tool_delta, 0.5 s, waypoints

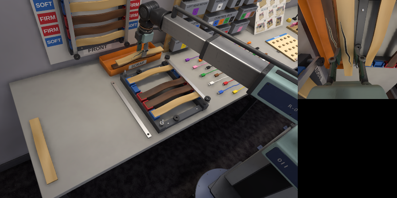R 52 632 834, -3 100 5, 58 6 -81, 35. Base. Camera 1517, 11 77 63, 99 -14 0

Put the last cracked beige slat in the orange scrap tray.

R510443541503500498465 B500500500
